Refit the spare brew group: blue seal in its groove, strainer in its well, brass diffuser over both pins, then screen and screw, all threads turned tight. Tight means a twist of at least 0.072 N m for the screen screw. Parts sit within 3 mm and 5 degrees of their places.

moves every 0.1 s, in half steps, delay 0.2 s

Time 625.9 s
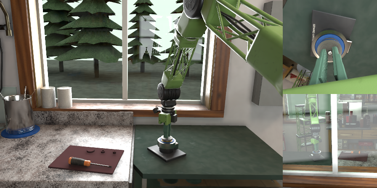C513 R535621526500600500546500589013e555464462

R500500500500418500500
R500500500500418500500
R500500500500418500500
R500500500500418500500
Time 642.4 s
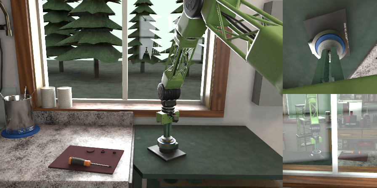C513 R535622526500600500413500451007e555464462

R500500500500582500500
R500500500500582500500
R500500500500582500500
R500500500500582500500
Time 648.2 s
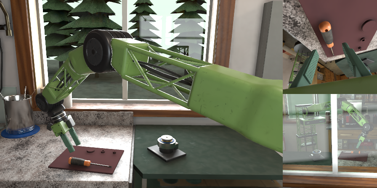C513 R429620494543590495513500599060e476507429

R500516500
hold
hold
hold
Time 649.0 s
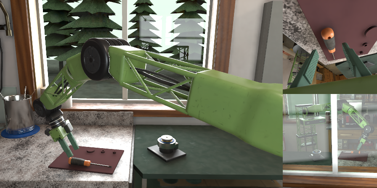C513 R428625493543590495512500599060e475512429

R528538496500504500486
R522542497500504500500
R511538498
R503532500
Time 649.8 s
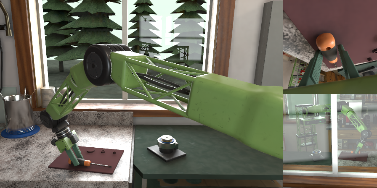C513 R434638493543590493515500599035e476516432

R500500500500500500465
hold
hold
hold
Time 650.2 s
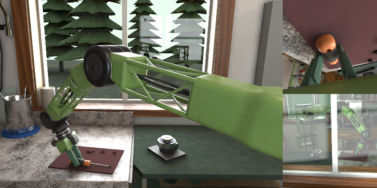C513 R434639493543590493515500599033e476517432

hold
R500500500
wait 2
R500490500
R502476501500498500500
R512454504500488497500
R524440508498476493500
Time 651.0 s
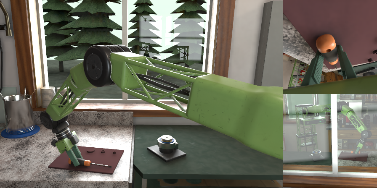C513 R434639493543590493515500599033e476516432

R538440513495462486500
R549450518493450482500
R553462519493444480500
R556466519491444479500
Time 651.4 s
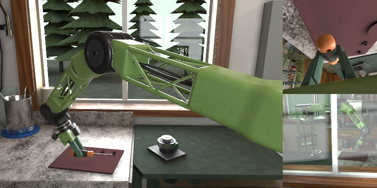C513 R438627494548588500498501600033e477506430

R553468519491444476500
R552470521487444473500
R550468519486446472500
R553468519485448474500
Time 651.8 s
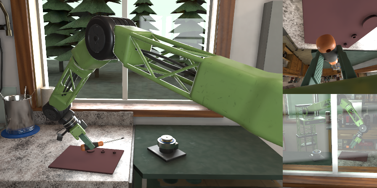C513 R450620499557580516459511591033e479496428

R550468519483448473500
R549468518483450473500
R547472517482450470500
R549470518481450469500
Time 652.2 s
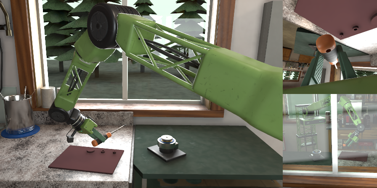C513 R461613503563571532432531566033e481487427

R547470517481452469500
R546470519481454469500
R544470517479454467500
R545470516478454466500
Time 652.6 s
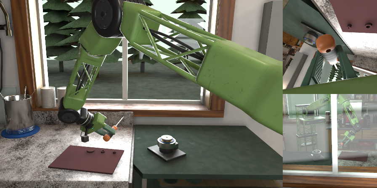C513 R471607507563563546423554533033e485479426

R545470516479454465500
R545470516480456466500
R544472517479458465500
R545470516479458465500
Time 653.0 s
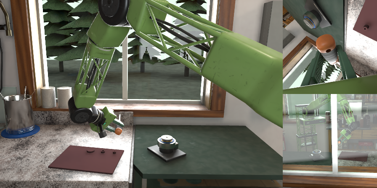C513 R480601511560555558434575497033e490472427

R545472516479458465500
R545472516477458463500
R545472516478458462500
R545472516480458463500
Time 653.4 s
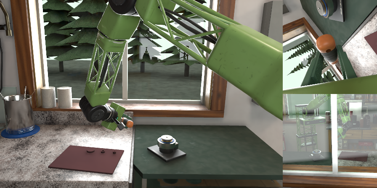C513 R490595515553550568461586467033e497464428

R544470515480458463500
R545472513478460462500
R545472516480460460500
R545472516481458461500
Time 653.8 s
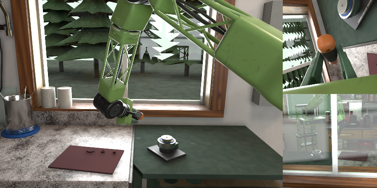C513 R498589518546548575495586449033e505456429

R547470514484458461500
R547470514484458461500
R548472515482460460500
R548472515484460458500
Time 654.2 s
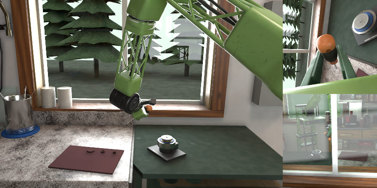C513 R509583521534547581541571442033e516448431

R548472515486458458500
R548472515488458459500
R549472514488458459500
R549468514491458459500
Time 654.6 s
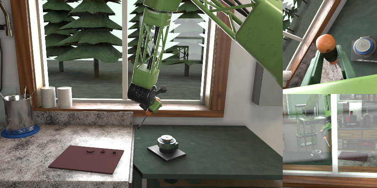C513 R519577525523548585576546453033e528440433

R549470514491458459500
R547476514492460460500
R537492510495468466500
R525508506497478478500
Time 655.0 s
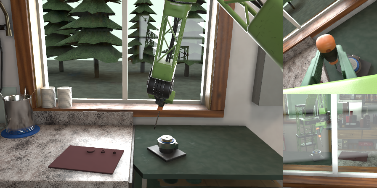C513 R529570528512549587596516478033e542433434

R511520505498490489500
R506522502501496496500
R500520500
R498516499
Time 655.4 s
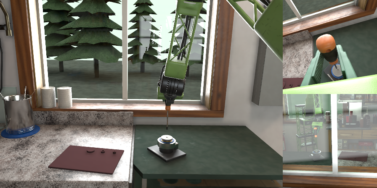C513 R535570530506550587600498495033e549432436

hold
hold
hold
R500500500
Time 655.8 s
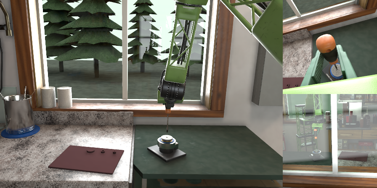C513 R535574530505549587600497496033e548435438

R500504500
R500508500
R500510500
R500510500
R500510500
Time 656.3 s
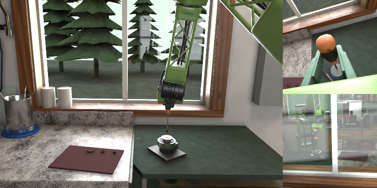C513 R535575530505549587600497496033e548435439

R500510500
R500510500
R500510500
R500510500
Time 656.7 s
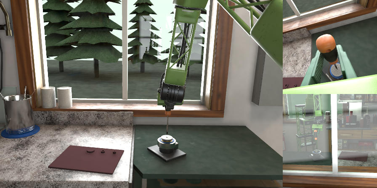C513 R535577530505549587600497496033e547437440

R500510500
R500510500
R500510500
R500508500
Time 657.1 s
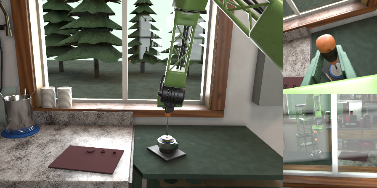C513 R535580530505549587600497496033e546439441

R500500500
hold
hold
hold
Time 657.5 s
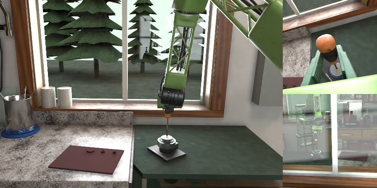C513 R535581530505549587600497496033e546440442

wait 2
R501500498
R504500498500510500500
R504502501498524499500
R504502501498534499500
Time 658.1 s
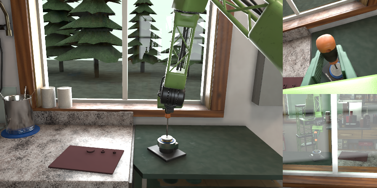C513 R535581530506549587600498495033e546440442

R504502498500536500500
R507502498500536503500
R506504499500536503500
R504504498502536501500
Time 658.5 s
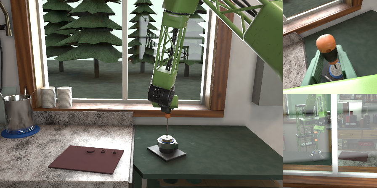C513 R536580530526549583596496472033e539441440

R504502498502538501500
R504502498502538501500
R503502500502536501500
R504504498503530502500
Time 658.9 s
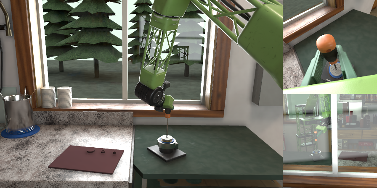C513 R537581529547550573585496448033e533444439

R504502498503522502500
R503502502502516501500
R503502502502514501500
R503502502502514501500
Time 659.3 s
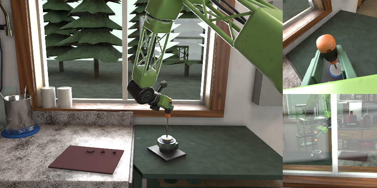C513 R538581529559550564575496434033e529448440

R500502500503514500500
R502502501503514500500
R504502498504512501500
R506502499503514502500
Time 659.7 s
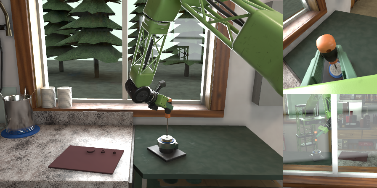C513 R538581529565550558569496427033e528450440

R501502498503514500500
R500502503501514498500
R503502500503514500500
hold
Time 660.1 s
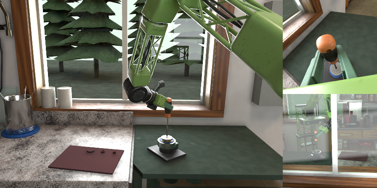C513 R538581528569550553563496422033e527451441

R502502501503506500500
hold
hold
R502492501
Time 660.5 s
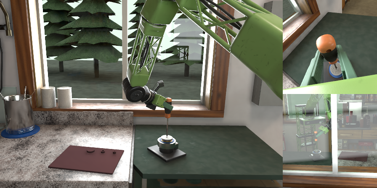C513 R538581528571550550559496419033e526453442

R502480501503504502500
R492466497510510507500
R478456493517516510500
R457480484526524519500
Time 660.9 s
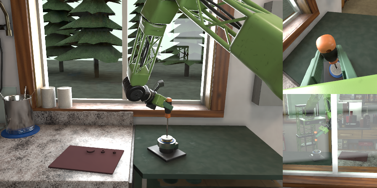C513 R539580528571551549558498418033e526452442

R449518485533532526500
R445528484536538529500
R444528479538538530500
R443530480538538530500
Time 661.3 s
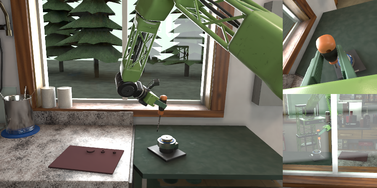C513 R530577525572552545539523411033e523451438

R443532483536538529500
R440532481537540527500
R443532480537540527500
R441530482535540526500
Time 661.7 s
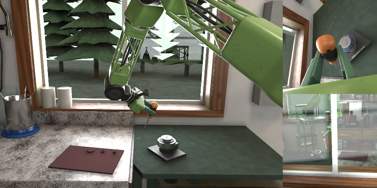C513 R517584521573557539505553415033e515457437

R445530484535540526500
R443530483535542526500
R443532480535542526500
R444532481535542526500
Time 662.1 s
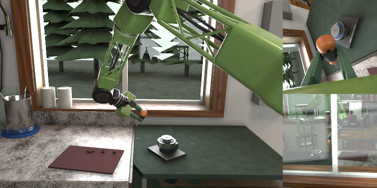C513 R505590517572561533469571436033e507463436

R444532481535544523500
R441530482533546522500
R439532482533546522500
R441530482533546522500
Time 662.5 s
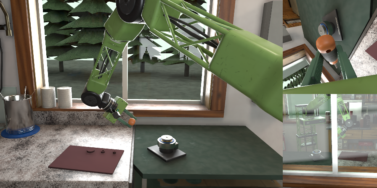C513 R495596513570566527443575465033e501470435

R443532480533546522500
R443530480532546521500
R443528480532548521500
R441530482530550520500
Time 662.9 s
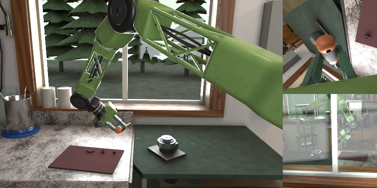C513 R482603509567571520427568506033e495477434

R441534482530550517500
R441532482530550517500
R441532479530550517500
R441528482527552517500
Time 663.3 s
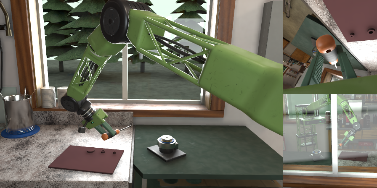C513 R470609505563576513428551547033e489485433

R441532479525552516500
R441532479524552515500
R440530481525554513500
R440532481523554512500
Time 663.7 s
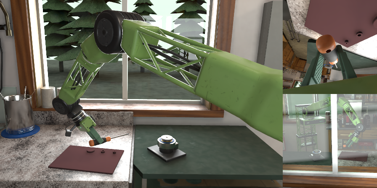C513 R455617500556582505452528583033e485492432

R438534480522554511500
R439530482521556513500
R442532485519554511500
R456536485514540508500
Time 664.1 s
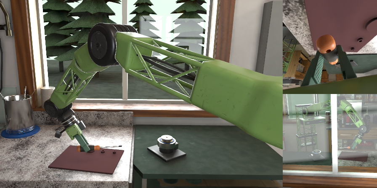C513 R444623496551586499482511598033e480501431

R471540489509526504500
R485534497503514502500
R496530499
R500522500500500500500
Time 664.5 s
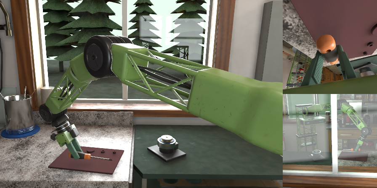C513 R434630493544590494513500599033e477510431

R500512500
hold
hold
R500500500
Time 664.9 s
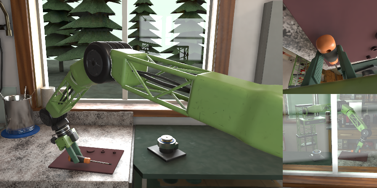C513 R433635493544590493515500599033e476514432

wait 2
R500502500
R500506500
R500508500
R500508500
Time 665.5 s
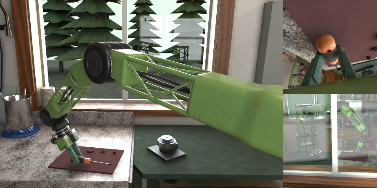C513 R434636493544590493515500599033e476515432

R500508500
R500508500
R500508500
R501506498
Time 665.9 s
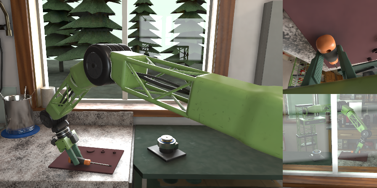C513 R433637493544590493515500599033e476516432

R500500500
hold
hold
hold
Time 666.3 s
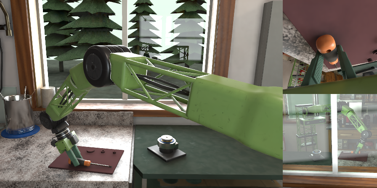C513 R433639493544590494515500599033e476517432

hold
hold
R500500500500500500507
hold
R501500498500500500510
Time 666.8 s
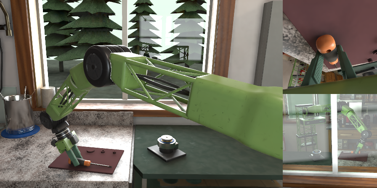C513 R433639493544590493515500599033e476517432

R500500500502500501504
R500498500502500501504
hold
R500498500500500500509
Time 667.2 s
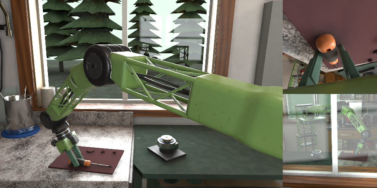C513 R434639493543590494515499599037e476516432

R500492500
R500482500498500499511
R500464500
R499446502500500500518
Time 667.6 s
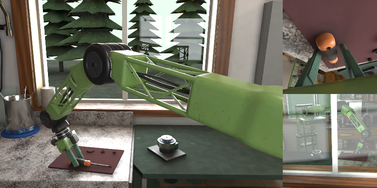C513 R434638493543590494515499599047e476515432

R496422502
R492406501500500500516
R487408501
R487418501500500500505
